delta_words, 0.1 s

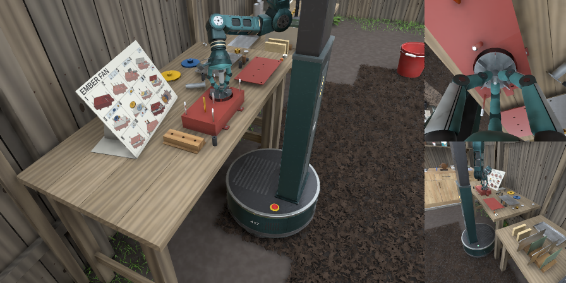R -5 626 1103, 0 100 -1, -12 1 99, 12, tips 0 -15 152, 12 7 152, -12 7 152. Base. Camera 1543, -4 64 77, 100 6 0

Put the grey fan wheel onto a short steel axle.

R down 6 tipaway 0 close 12t500509496i491491494m508494495 B500500500
